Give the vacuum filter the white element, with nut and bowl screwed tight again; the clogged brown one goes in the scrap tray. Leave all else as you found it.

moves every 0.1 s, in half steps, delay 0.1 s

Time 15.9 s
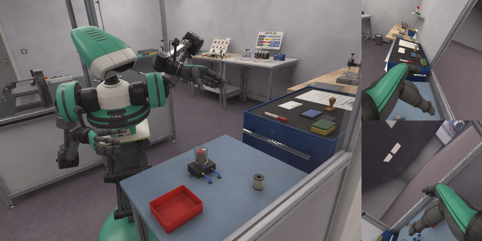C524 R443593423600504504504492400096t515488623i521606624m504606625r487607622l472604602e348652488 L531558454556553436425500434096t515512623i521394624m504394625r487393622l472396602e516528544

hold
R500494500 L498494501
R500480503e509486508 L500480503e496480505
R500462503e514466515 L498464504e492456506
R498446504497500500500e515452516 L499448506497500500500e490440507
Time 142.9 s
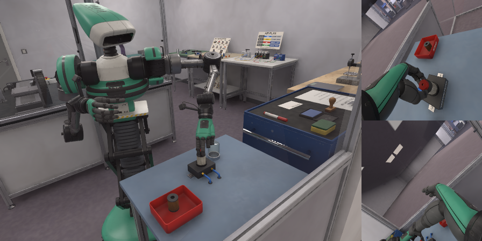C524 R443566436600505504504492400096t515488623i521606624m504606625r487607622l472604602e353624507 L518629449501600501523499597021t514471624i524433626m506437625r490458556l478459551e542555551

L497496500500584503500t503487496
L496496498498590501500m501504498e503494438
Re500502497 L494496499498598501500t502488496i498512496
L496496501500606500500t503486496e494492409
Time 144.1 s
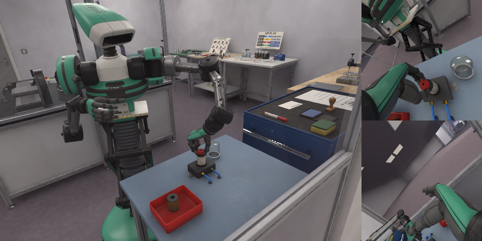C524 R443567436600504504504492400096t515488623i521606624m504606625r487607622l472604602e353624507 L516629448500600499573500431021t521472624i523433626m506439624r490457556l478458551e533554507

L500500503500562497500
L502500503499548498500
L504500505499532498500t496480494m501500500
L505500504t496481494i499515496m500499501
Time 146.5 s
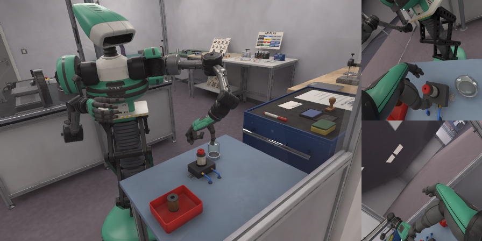C524 R443566436600504504504492400096t515488623i521606624m504606625r487607622l472604602e353625506 L520619453500600501598500480070t515496624i524411625m506410625r490461565l479461559e539551521

L536502551500406500500
L537504552501406502500
L538506554501406502500
L538506554501408502500e472522629
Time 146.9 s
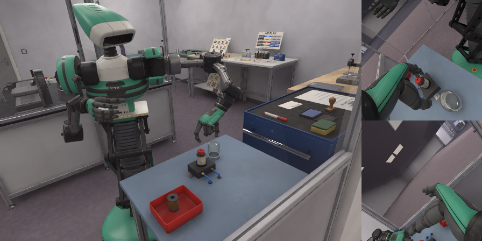C524 R443566436600505504504492400096t515488623i521606624m504606625r487607622l472604602e353625506 L527619463500600500589500545070t515496624i524411625m506410625r490460566l479461560e542554548

L535510549500408500500
L529516541500406500500
L520524530500410500500
L512528519500418500500e476492551
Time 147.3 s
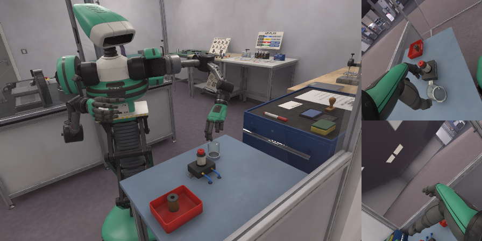C524 R443566436600504504504492400096t515488623i521606624m504606625r487607622l472604602e353625506 L534622472500600500543500590070t515496624i524411625m506410625r490460566l479461560e536557572

L503524508500434500500e485498529
L501518502498454501500e492498513
L500512500500474500500
L500504500500488500500
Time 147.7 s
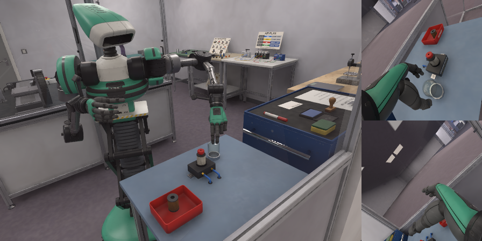C524 R443566436600504504504492400096t515488623i521606624m504606625r487607622l472604602e353625506 L534627474500600500503500600070t515496624i524411625m506410625r490460566l479461560e532556579

hold
L500502500
hold
hold
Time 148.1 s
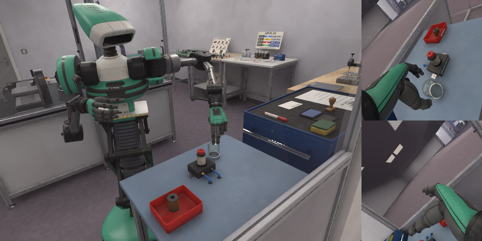C524 R443566436600505504504492400096t515488623i521606624m504606625r487607622l472604602e353624506 L534627474500600500500500600070t515496624i524411625m506410625r490460566l479461560e532556579

L500502500t500499500m500501500
L498514501t500496500i500501500m500502500
L497530502t500490500i499504500m500504500r500500499l500500498
L497542502t500500501i500501500m500501500r500500501l501500500
L500546500500498500500t500503500l500500501
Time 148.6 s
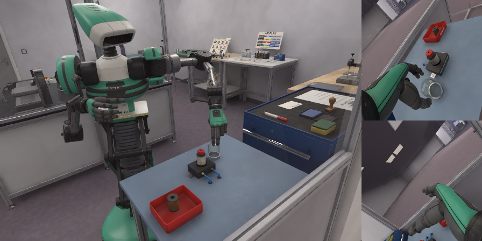C524 R443566436600505504504492400096t515488623i521606624m504606625r487607622l472604602e353624506 L534630474500600500500500600064t515491624i524412625m506413625r490460565l479461559e533556579

L500544500i500499500l500500501
L500534500500500500500
L499520498
L500508500
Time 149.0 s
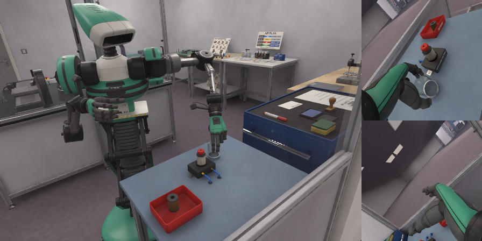C524 R443566436600505504504492400096t515488623i521606624m504606625r487607622l472604602e353624506 L534639474500600500500500600067t515494624i524412625m506413625r490460566l479461560e535556575

hold
hold
Lt500493500i500505500m500506500
Lt500488500i500511500m500511500
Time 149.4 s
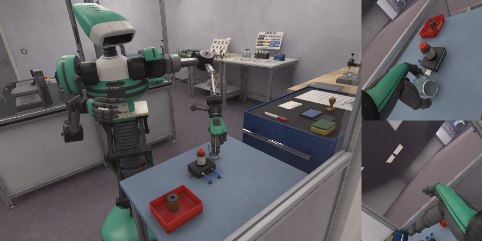C524 R443566436600504504504492400096t515488623i521606624m504606625r487607622l472604602e353624506 L534640474500600500500500600066t515494624i524412625m506413625r490460566l479461560e535555575

L500500500t500488500i500512500m500512500
Lt500497500i500501500m500501500r500500499
Lt501487498i499503499m500503499r500500498l500500498
Lt502476496i499509499m500508498r500500497
Lt502473494i499513498m500512497r500500497l501500497
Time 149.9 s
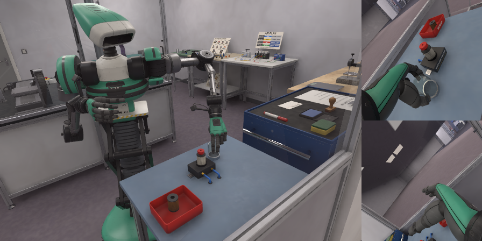C524 R443566436600504504504492400096t515488623i521606624m504606625r487607622l472604602e353624506 L534640474500600500500500600051t515485624i524419625m506420625r490460565l479461559e535555575

Lt502472493i499517497m500515496r500500497
L500492500500492500500m500516496r500500497l501499497
L500478500500478500500m500515496r500500497
L498456501500458500500t502472493i498516498r500500497l500500498e488514524
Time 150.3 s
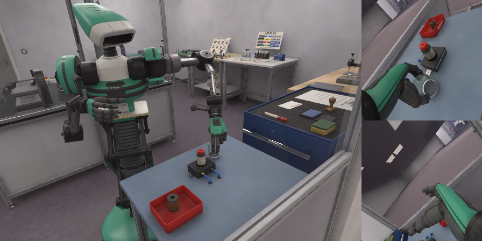C524 R443566436600505504504492400096t515488623i521606624m504606625r487607622l472604602e353624506 L534640474500600500498500600048t515484624i524420625m506421625r491460562l479460556e535556575

L498436501500438500500t502471493r500500497l500500498e487520525
L494422495501422502500e493522508
L488416484503414500500r499499498l500499498e514516472
L476416465503410500500
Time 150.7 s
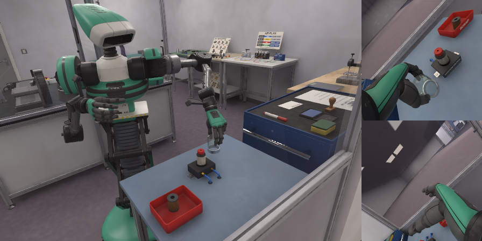C524 R443566436600505504504492400096t515488623i521606624m504606625r487607622l472604602e354625506 L534628474499600500460500592048t515484624i524420625m506422625r491460558l479460553e532559579

L463420445502410499500
L451424432502412499500r500499499l500499499
L445424424503414500500
L446434426504412502500e503436299
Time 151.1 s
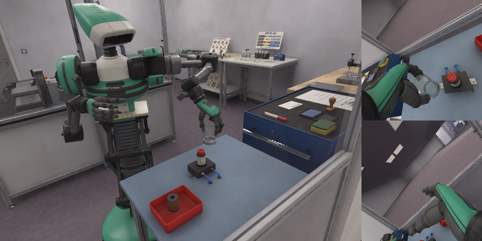C524 R443566436600505504504492400096t515488623i521606624m504606625r487607622l472604602e353625506 L527612464500600499414500551048t515484624i524420625m506422625r490459557l478459552e541556556

L449450433506410501500r500498499e475440315
L460482450504412499500e465458351
L474520469503416500500e465488388
L489540486503430500500e472498426
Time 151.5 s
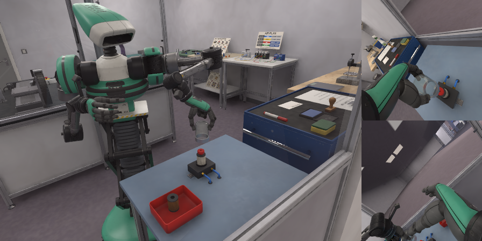C524 R443567436600505504504492400096t515488623i521606624m504606625r487607622l472604602e353624507 L518602451500600499400500491048t515484624i524420625m506422625r490457556l478458551e538545520

L496538495503450500500e481498455
L498526501501472502500e489498476
L498512501500488500500
L500502500498496501500
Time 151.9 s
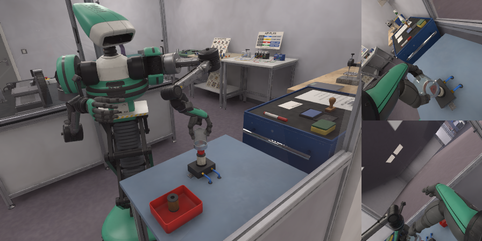C524 R443567436600505504504492400096t515488623i521606624m504606625r487607622l472604602e353624507 L517609449500600501411500455048t515484624i524420625m506422625r490457556l478458551e534545510

hold
L500500500500500500500
hold
hold
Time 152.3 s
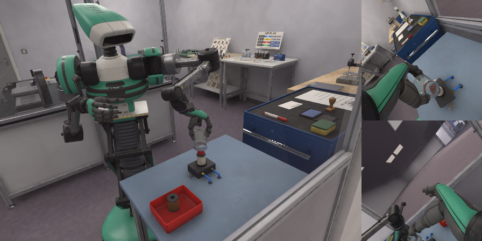C524 R443566436600504504504492400096t515488623i521606624m504606625r487607622l472604602e353624506 L517610449500600500412500453048t515484624i524420625m506422625r490457556l478458551e534545510

L498512501500498500500
L497528502500494500500
L498546501500486500500
L500554500500480500500
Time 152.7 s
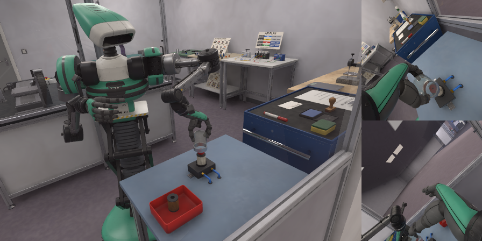C524 R443566436600504504504492400096t515488623i521606624m504606625r487607622l472604602e353624506 L516612449500600500413500451048t515484624i524420625m506422625r490457556l478458551e534546509

L500558500500476500500
L500556500500478500500
L498544501500484500500
L498530501500490500500
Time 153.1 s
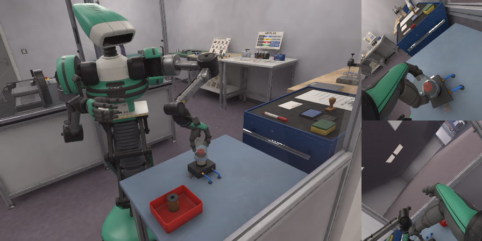C524 R443566436600505504504492400096t515488623i521606624m504606625r487607622l472604602e353625506 L516624449500600500421500439048t515484624i524420625m506422625r490457556l478458551e532551505

L500520500e496502495
L500516500e498500497
L500510500e499498498
hold
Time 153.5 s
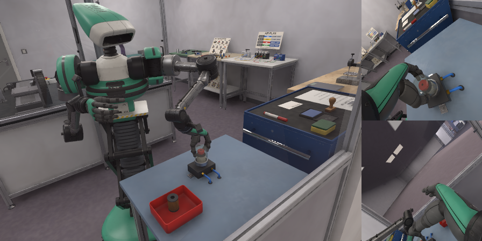C524 R443566436600504504504492400096t515488623i521606624m504606625r487607622l472604602e353624507 L517629449501600500424501435048t515484624i524420625m506422625r490457556l478458551e531552503

L498506501
hold
hold
hold
L501504502500508503500
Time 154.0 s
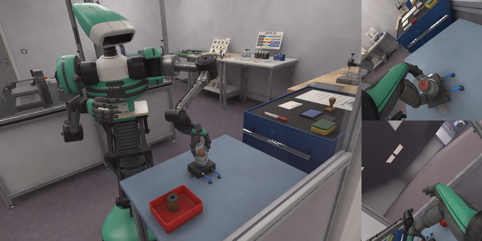C524 R443566436600504504504492400096t515488623i521606624m504606625r487607622l472604602e353624507 L517629449501600500424501435048t516484624i524420625m506422625r490457556l478458551e531552503

L501504502500544503500
L501504502498584501500
L501504502498608501500e530484555
Re502502499 L501504502498614501500
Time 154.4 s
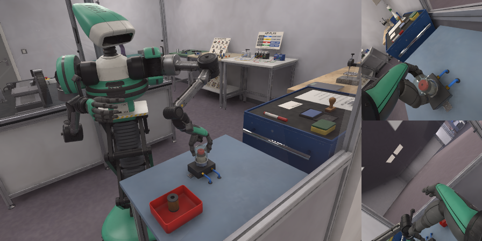C524 R443566436600504504504492400096t515488623i521606624m504606625r487607622l472604602e353624507 L517629449500600500405500468048t516484624i523420625m506422625r490457556l478458551e533551507

L501504502498614501500
L498504501498614501500t500471493i500515498m500513497e534516607
L498504501497616500500
L498502501497616500500
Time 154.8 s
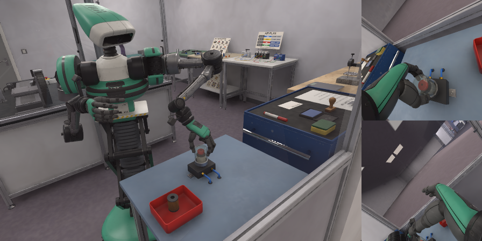C524 R443566436600505504504492400096t515488623i521606624m504606625r487607622l472604602e353624506 L517629450500600500410500544048t514484624i524420625m506422625r490457556l478458551e540550524

L498502501497614500500
L498500501498612501500
L498500501498602501500
L498500501498592501500t504472493i498515498m500515497
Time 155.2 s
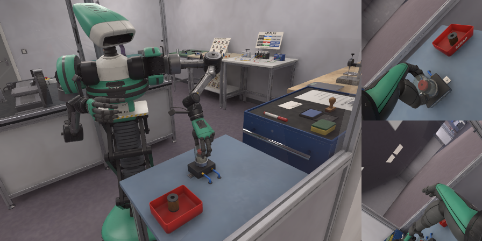C524 R443566436600505504504492400096t515488623i521606624m504606625r487607622l472604602e353624507 L517629450500600501468499595048t513483624i525420625m506421625r490457556l478458551e542554546

L498500501498584501500
L498500501498578501500
L498500501498576501500
L498500501498576501500
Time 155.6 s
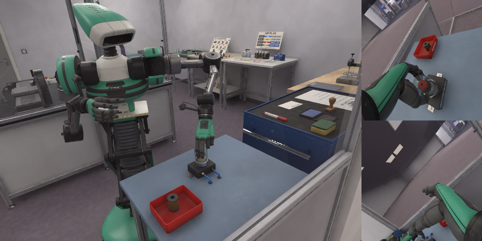C524 R443566436600505504504492400096t515488623i521606624m504606625r487607622l472604602e353624507 L518630449500600501524499597048t513483624i524420625m506421625r490457556l478458551e542555551

L498500501498582501500
L498500501500586500500t505472493
L497500500499594498500
L496498501498604501500
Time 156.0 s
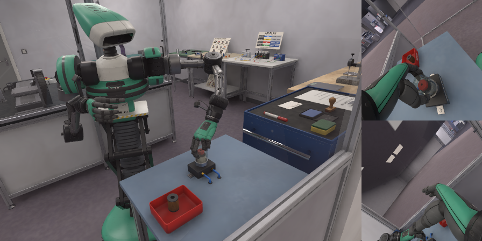C524 R443566436600505504504492400096t515488623i521606624m504606625r487607622l472604602e353624507 L518630449501600500573499568048t514483624i524420625m506421625r490457556l478458551e542554544

L496498501498610501500
L496498501500612500500e481494392
L496496501499614498500
L496496501499614498500
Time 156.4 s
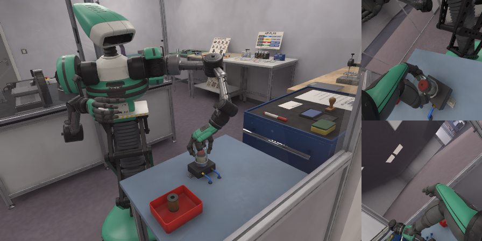C524 R443566436600505504504492400096t515488623i521606624m504606625r487607622l472604602e353624507 L517629449500600500600500499048t515484624i524420625m506422625r490457556l478458551e540554526

L497496502499614498500e463498408
L497496502500614497500
L497494502500614497500
L498494504500612497500e467488447
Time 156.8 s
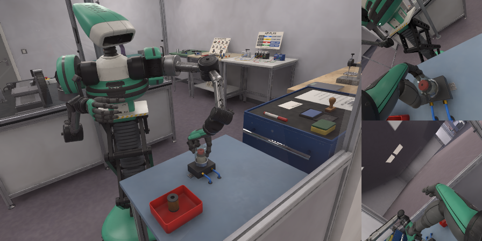C524 R443567436600505504504492400096t515488623i521606624m504606625r487607622l472604602e353624507 L517629449499600500569500428048t516485624i524421625m506423625r490457556l478458551e533553507

L500494503499586498500
L501494502500544497500t501470493m500512496
hold
hold
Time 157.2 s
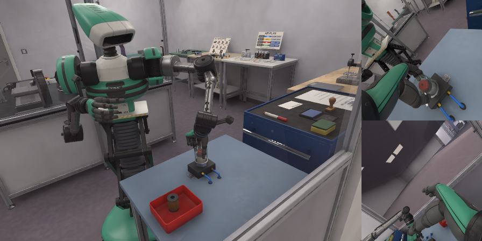C524 R443566436600504504504492400096t515488623i521606624m504606625r487607622l472604602e353625506 L517629449500600500528501404048t517485624i524421626m506423625r490457556l478458551e529552500

Lt500471493
L501496502499508498500t500486498i499507499m500506498
L500498500500514500500t501500500i500499500m500501500
L500500500500516500500t501501500m500499500
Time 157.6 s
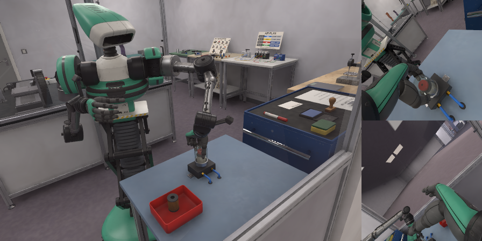C524 R443566436600505504504492400096t515488623i521606624m504606625r487607622l472604602e353624506 L517629449500600500524500403049t516485624i524420625m506422625r490457556l478458551e528552500

L500500500500504500500t501501500i500499500m500499500
L500500500500462500500t500502500i500498500m500498500
L502500499500418500500t500503500i500497500m500497500e518504527
L504500502500392500500t499507500i500493500m500494500r500501502l500501501
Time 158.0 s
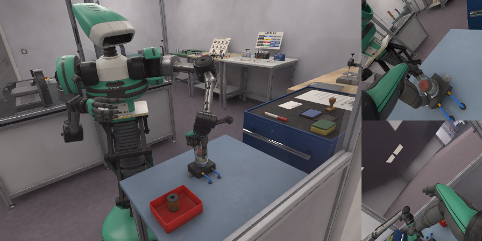C524 R443566436600504504504492400096t515488623i521606624m504606625r487607622l472604602e353624506 L517629449500600500536500407054t517488624i524418626m506420626r490457556l478458551e528552500

L503498500500386500500t499505500i500496500r500502506l501502505
L502498503501384502500t499502500i500499500r500501505l500501504
L501498502501386502500i500502500r500501503l500501502e538500584
L501498502501386502500r500502504l500500502
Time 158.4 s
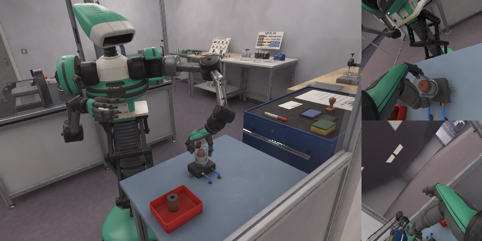C524 R443566436600505504504492400096t515488623i521606624m504606625r487607622l472604602e353625506 L517629449501600500592500460064t516493624i524414626m506414626r490459561l478460555e535554511

L501498502501384502500
L502500503498384501500
L502498503498386501500r500500502l500500502
L501498504498392501500
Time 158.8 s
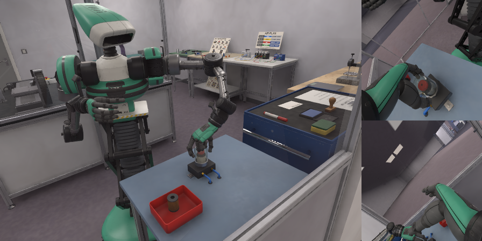C524 R443566436600505504504492400096t515488623i521606624m504606625r487607622l472604602e353624506 L518630449501600501593499537063t515492624i524415626m506414626r490461564l478460557e541554530

L498498504498400501500r500499501
L497498502498408501500l501501502
L498498501498416501500
L498498501500422500500
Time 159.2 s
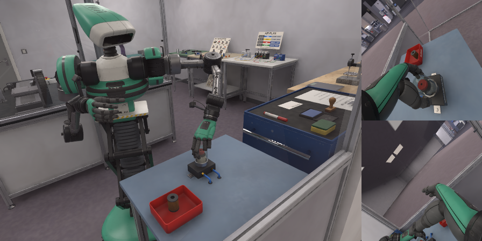C524 R443566436600504504504492400096t515488623i521606624m504606625r487607622l472604602e353624506 L518630450500600501548499588063t515492624i524415626m506414626r490460566l479461559e542555547

L497500502500424500500
L496500501500424500500
L497500500500422500500
L499500498500414500500
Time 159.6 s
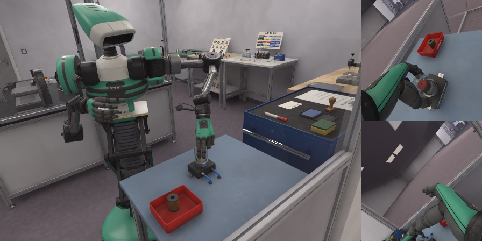C524 R443566436600505504504492400096t515488623i521606624m504606625r487607622l472604602e353624506 L517629450500600501497499600063t515492624i524415626m506414626r490460566l479461560e542555552

L497500500500404500500
L497500500500396500500e504490419
L497502500503390500500
L502500499504386499500
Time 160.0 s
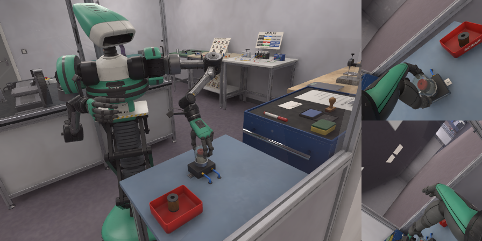C524 R443566436600505504504492400096t515488623i521606624m504606625r487607622l472604602e353624507 L517629450499600499435500576063t515492624i524415626m506414626r490460566l479461560e542555543

L498504501504386499500e478486376
Re499502498 L497502500504386499500
L499500498504386499500
L497496500504410499500
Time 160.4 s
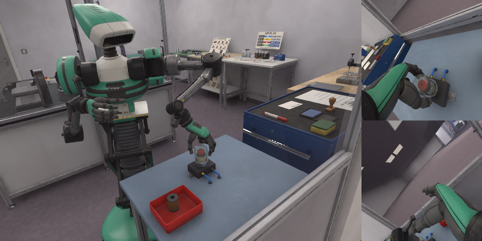C524 R443566436600505504504492400096t515488623i521606624m504606625r487607622l472604602e354625506 L517629449499600499400499507063t515492624i524415626m506414626r490460566l479461560e539552520

L497500502504452499500
hold
L500500503503498500500
hold
